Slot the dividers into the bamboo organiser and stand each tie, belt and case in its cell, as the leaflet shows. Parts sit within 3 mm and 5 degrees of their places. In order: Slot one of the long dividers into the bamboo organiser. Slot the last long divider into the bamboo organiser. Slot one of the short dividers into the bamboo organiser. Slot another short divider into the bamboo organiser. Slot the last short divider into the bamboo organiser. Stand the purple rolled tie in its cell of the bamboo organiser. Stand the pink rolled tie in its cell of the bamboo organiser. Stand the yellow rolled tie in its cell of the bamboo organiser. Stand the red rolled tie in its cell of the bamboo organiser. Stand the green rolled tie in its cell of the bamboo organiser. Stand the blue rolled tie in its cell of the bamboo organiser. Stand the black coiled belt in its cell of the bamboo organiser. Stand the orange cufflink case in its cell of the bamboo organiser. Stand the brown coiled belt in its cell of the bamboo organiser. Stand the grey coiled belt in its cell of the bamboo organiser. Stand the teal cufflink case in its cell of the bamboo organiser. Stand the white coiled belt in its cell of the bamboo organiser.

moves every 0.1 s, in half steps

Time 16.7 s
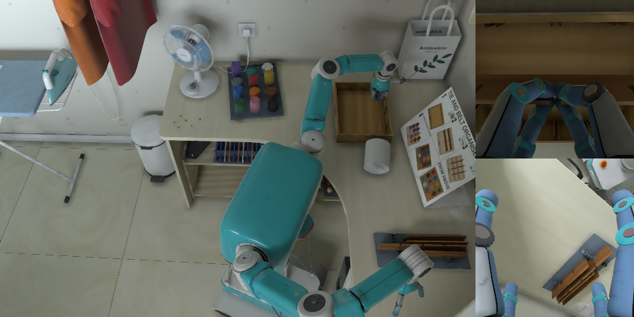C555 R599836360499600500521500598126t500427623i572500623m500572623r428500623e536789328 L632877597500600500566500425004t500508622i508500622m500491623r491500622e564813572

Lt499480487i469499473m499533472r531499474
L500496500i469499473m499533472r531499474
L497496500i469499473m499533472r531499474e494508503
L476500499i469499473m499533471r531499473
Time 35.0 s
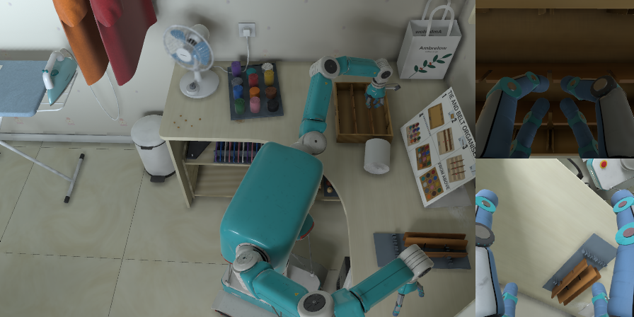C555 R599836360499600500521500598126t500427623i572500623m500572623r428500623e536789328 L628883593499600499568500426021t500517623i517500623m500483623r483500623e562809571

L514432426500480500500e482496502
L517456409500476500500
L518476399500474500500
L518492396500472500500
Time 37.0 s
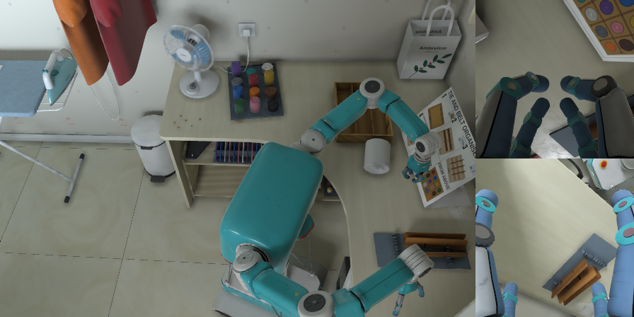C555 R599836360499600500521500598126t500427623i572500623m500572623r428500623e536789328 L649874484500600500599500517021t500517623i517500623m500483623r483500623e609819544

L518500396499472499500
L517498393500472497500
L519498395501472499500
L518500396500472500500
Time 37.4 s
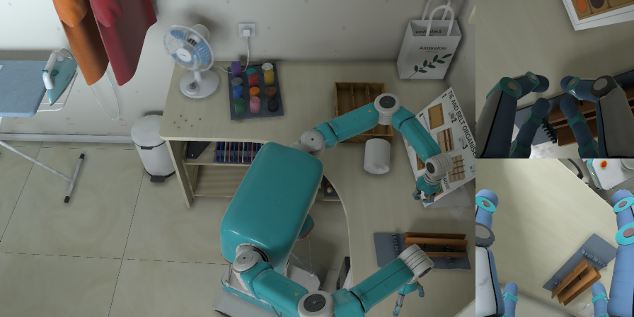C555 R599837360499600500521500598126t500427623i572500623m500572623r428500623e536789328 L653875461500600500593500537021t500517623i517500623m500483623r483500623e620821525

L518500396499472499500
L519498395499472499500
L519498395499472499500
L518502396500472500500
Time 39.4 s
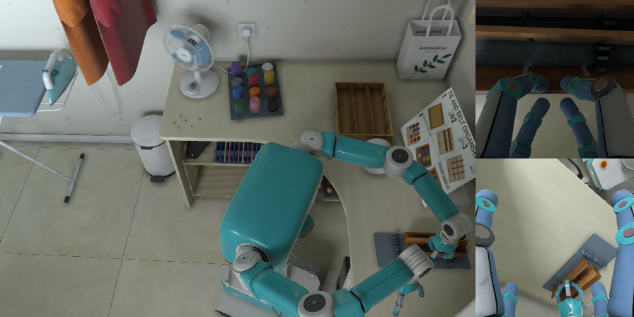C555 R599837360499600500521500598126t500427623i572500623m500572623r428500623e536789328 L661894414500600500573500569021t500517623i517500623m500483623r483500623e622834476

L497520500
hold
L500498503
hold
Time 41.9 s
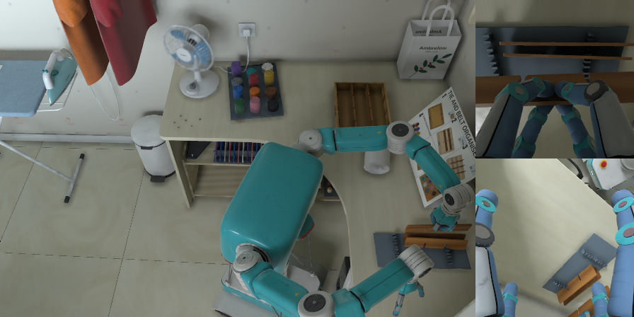C555 R599837360499600500521500598126t500427623i572500623m500572623r428500623e536789328 L657868431501600500573499569005t500510622i510500622m500492622r492500622e624820493

L476486608t500481488i472500479m500527480r527500480e494482618
L476494611t500479486i470500476m500529477r529500476
L474498613t500481487i471500477m500528478r528500478
L476496611500502503500t500480485i470500475m500529476r529500475
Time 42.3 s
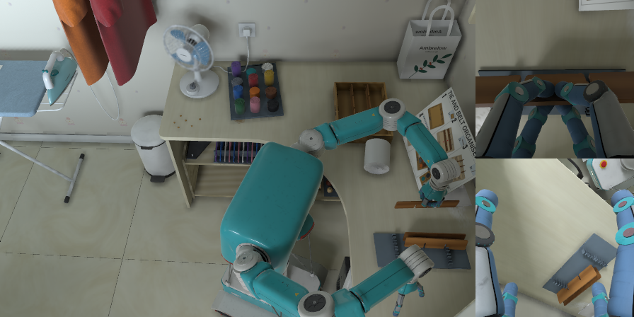C555 R599837360499600500521500598126t500427623i572500623m500572623r428500623e536789328 L652867455501600500573500568005t500510622i510500622m500492622r492500622e621817518

L476496611t500485490i476500483m500523484r523500483
L477496610t500485491r522500484
L476498611
L477498610m500522484
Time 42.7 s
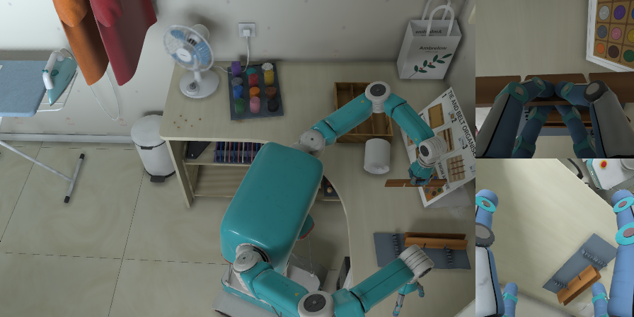C555 R599837360499600500521500598126t500427623i572500623m500572623r428500623e536789328 L648867476500600500573500568005t500510622i510500622m500492622r492500622e612816539

L477496610
L477496610
L476496611
L476498611
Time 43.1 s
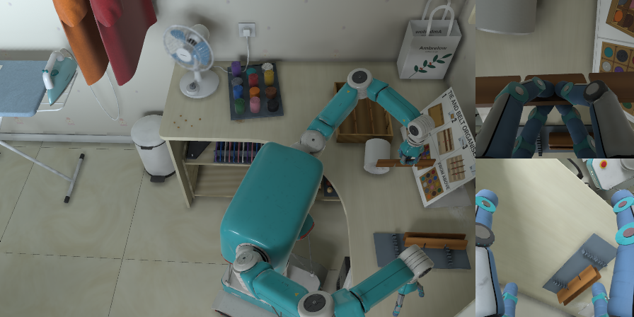C555 R599837360499600500521500598126t500427623i572500623m500572623r428500623e536789328 L643867503500600500573500568005t500510622i510500622m500492622r492500622e597814556

L477498610
L477498610
L477496610501502501500
L477496610
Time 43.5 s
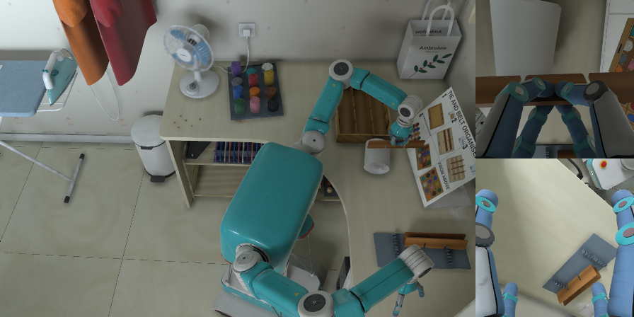C555 R599837360499600500521500598126t500427623i572500623m500572623r428500623e536789328 L638867526500600500574500567005t500510622i510500622m500492622r492500622e579811566

L477496610
L477498613e430492522
L478498611
L480498610
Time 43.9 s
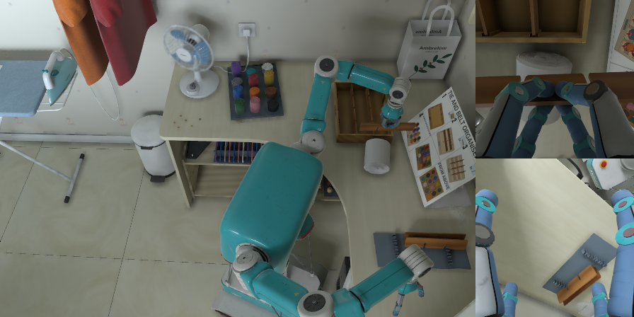C555 R599836360499600500521500598126t500427623i572500623m500572623r428500623e536789328 L633867550500600500574500567005t500510622i510500622m500492622r492500622e565809571

L477498610
L476496611
L478496611e468502505
L478498611
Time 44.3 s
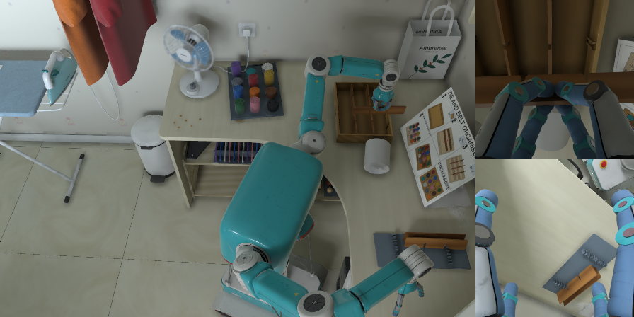C555 R599837360499600500521500598126t500427623i572500623m500572623r428500623e536789328 L628867574500600500574500567005t500510622i510500622m500492622r492500622e556808572

L478498611
L477496610
L477498610500502500500
L478502611
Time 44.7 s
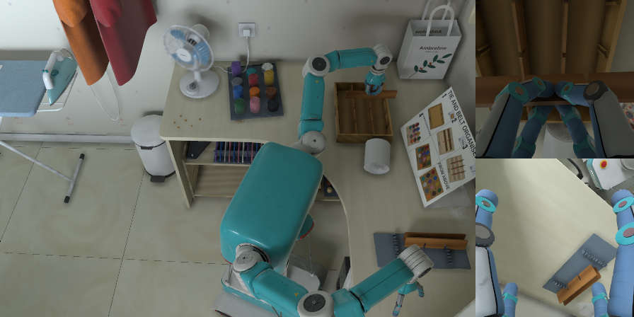C555 R599836360499600500521500598126t500427623i572500623m500572623r428500623e536789328 L623867598500600499574500567005t500510622i510500622m500492622r492500622e555808572

L480514607e524516503
L481532597t500483489i475501482m501523484r524501483
L484544573i475501482m501523484r524501483
L490546540t500481487i472501478m501526480r526501480
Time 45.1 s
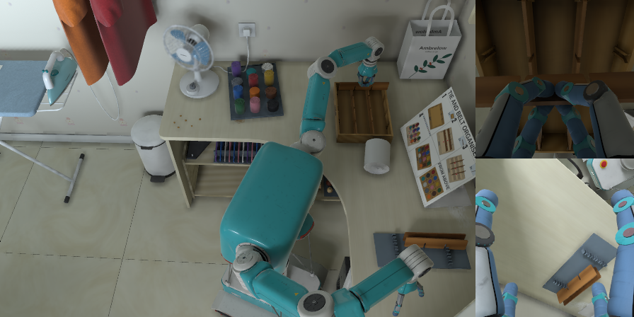C555 R599836360499600500521500598126t500427623i572500623m500572623r428500623e536789328 L619874616500600500574500567005t500510622i510500622m500492622r492500622e561812573

L496534516t500482488i473501480m501525482r525501481
L499514504t500484490i476501483m501522485r522501484
Li476501483m501522485r522501484
Li476501483m501522485r522501484
hold
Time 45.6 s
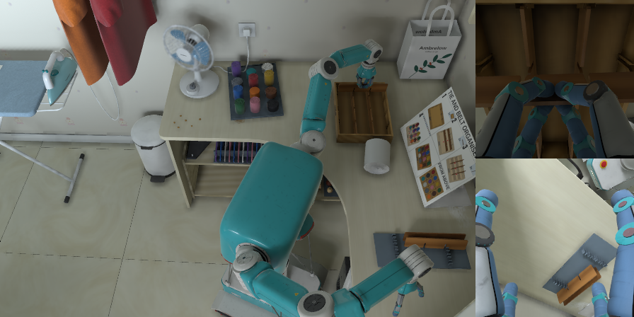C555 R599836360499600500521500598126t500427623i572500623m500572623r428500623e536789328 L619878617500600500575500567005t500510622i510500622m500492622r492500622e563813573

L499506499499502499500
L499520499496506499500
L499528499496506499500
L499524499
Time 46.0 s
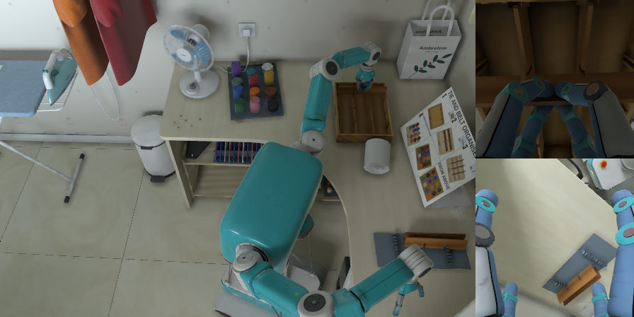C555 R599837360499600500521500598126t500427623i572500623m500572623r428500623e536789328 L619882617501600498577501564005t500510622i510500622m500492622r492500622e564813573

L499520499
L497518500
L499522501
L499532501
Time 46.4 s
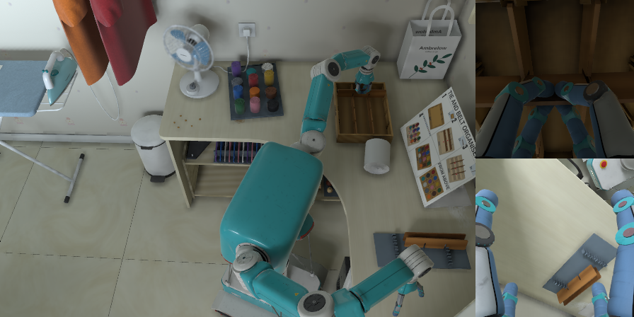C555 R599836360499600500521500598126t500427623i572500623m500572623r428500623e536789328 L619888617501600498577500564005t500510622i510500622m500492622r492500622e565814572

L500536500
L499536499
L497530500
L497522500t500483489i475501482m501523484r524501483
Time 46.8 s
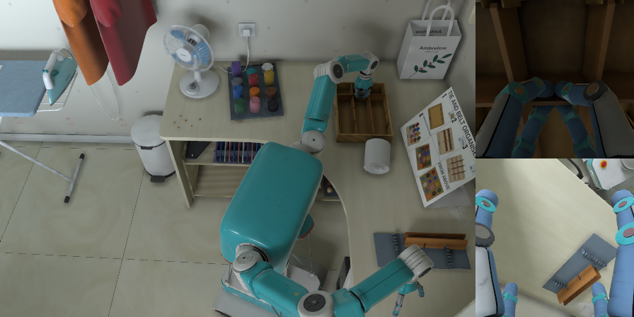C555 R599836360499600500521500598126t500427623i572500623m500572623r428500623e536789328 L619895617501600498577500564005t500510622i510500622m500492622r492500622e568815572

L497514500t500481487i472501478m501526480r526501480
Lt500484490i476501483m501522485r522501485
Lt500483489i475501482m501523484r523501484
Lt500481487i472501479m501526481r526501480
Lt500479485i469501475m501529477r529501477
Lt500489493i483501489m501516490r516501490
Lt500501500i499500500m500501500r501500500
Lt500502500i502500500m500498500r498500500
Lt500502500i503500500m500497500r497500500
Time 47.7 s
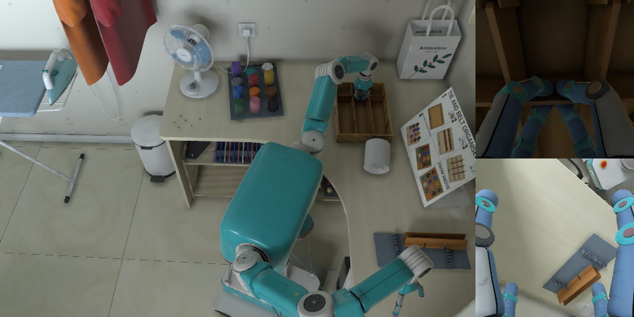C555 R599837360499600500521500598126t500427623i572500623m500572623r428500623e536789328 L619896617501600498577500564009t500512622i512500623m500490622r490500623e569816572

Lt500503500i503500500m500496500r497500500
Li503500500m500497500r497500500
L500498500t500502500
Lm500498500r498500500
L500482500i502500500m500498500r497500500
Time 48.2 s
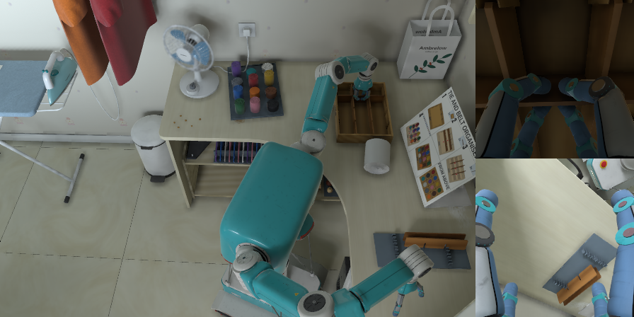C555 R599836360499600500521500598126t500427623i572500623m500572623r428500623e536789328 L619897617501600498577500564015t500515622i514500623m500487622r487500623e569816572

L501456499t500501500m500497500r497500500
L502430489499500499500t500501501m500498501
L506412470
L512414443500500500500r499500501
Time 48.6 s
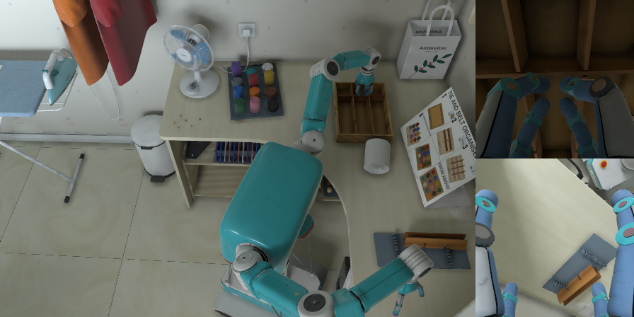C555 R599836360499600500521500598126t500427623i572500623m500572623r428500623e536789328 L620884613502600497577500564019t500516623i516500623m500484623r484500623e563813573

L518434419501498501500
L523458402r499500500
L524480392
L524494389e490498499
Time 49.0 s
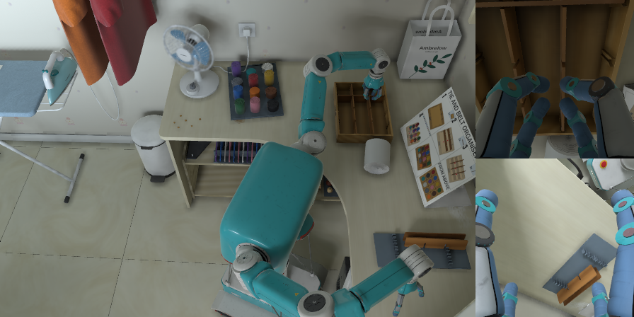C555 R599836360499600500521500598126t500427623i572500623m500572623r428500623e536789328 L625874594501600498576500565019t500516623i516500623m500484623r484500623e556808572

L524498389500498500500
L526498390
L524500389
L524500389
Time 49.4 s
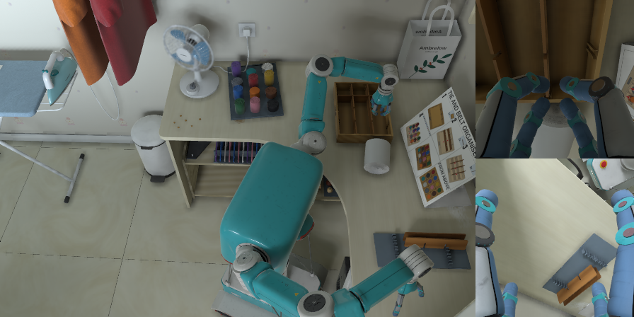C555 R599836360499600500521500598126t500427623i572500623m500572623r428500623e536789328 L630874570501600499576500565019t500516623i516500623m500484623r483500623e558808572

L524500392499498499500
L526500390
L524500392500498500500
L524500389
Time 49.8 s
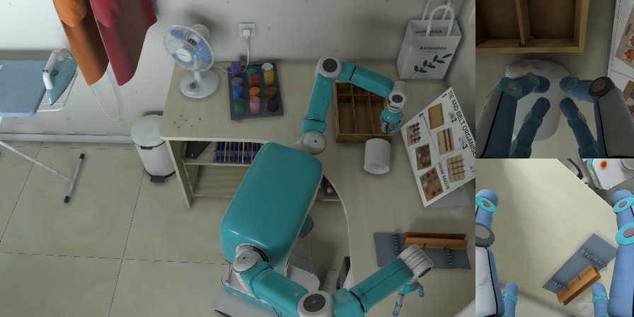C555 R599836360499600500521500598126t500427623i572500623m500572623r428500623e536789328 L636875546501600499575500566019t500516623i516500623m500484623r483500623e568809570

L524500392500498500500
L524498392
L524498392
L524498389
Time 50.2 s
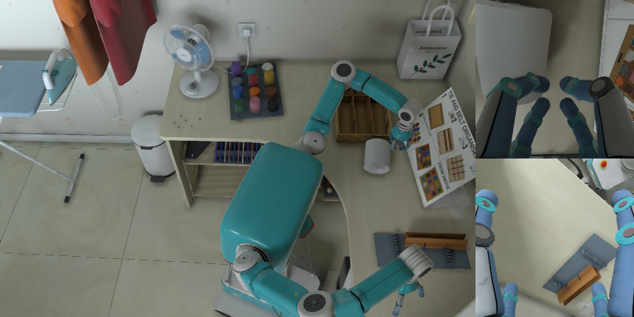C555 R599836360499600500521500598126t500427623i572500623m500572623r428500623e536789328 L642875522501600499574500567019t500516623i516500623m500484623r483500623e583813565

L524498389500498500500e579514453
L526498390
L524498392
L524502392500498500500
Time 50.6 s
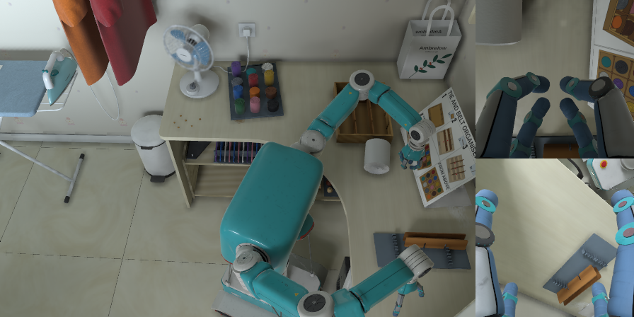C555 R599837360499600500521500598126t500427623i572500623m500572623r428500623e536789328 L648875498500600499574500568019t500516623i516500623m500484623r483500623e600816554

L526500390
L526498390
L524498392
L524498392500498500500
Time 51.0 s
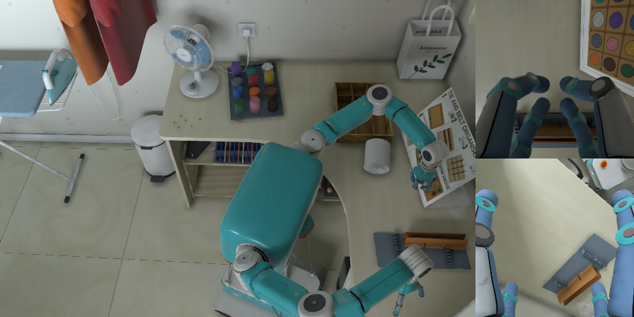C555 R599837360499600500521500598126t500427623i572500623m500572623r428500623e536789328 L653876478500600500573500568019t500516623i516500623m500484623r483500623e614820536

L524498392
L524498389
L524500392
L524502392500498497500
